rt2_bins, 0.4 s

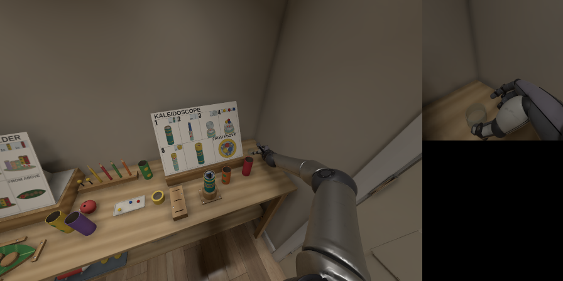R 633 -489 48, 72 28 -64, 36 -93 0, 37, tips 13 5 105, 13 72 106, 5 37 62, -9 34 56. Base. Head -19 39. Camera 132 -30 639, 73 -25 -64, -32 -95 0

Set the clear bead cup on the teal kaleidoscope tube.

0 141 132 113 128 128 128 148 128 130 128 128 125 128 128 128 128 128 128 127 128 128 128 128 128
